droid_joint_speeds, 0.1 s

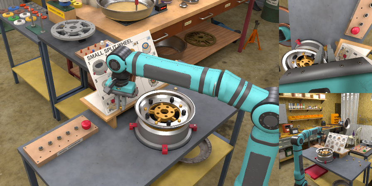R joints -37 -3 94 0 89 83, 510 342 184, 0 1 -100, 72 70 1, 13. Base. Camera -378 736 986, 70 -38 -60, -46 -89 2

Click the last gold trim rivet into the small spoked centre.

[0.49, -0.12, 0.10, 0.00, 0.02, -0.49, 0.92, 0.000, 0.000, 0.00]
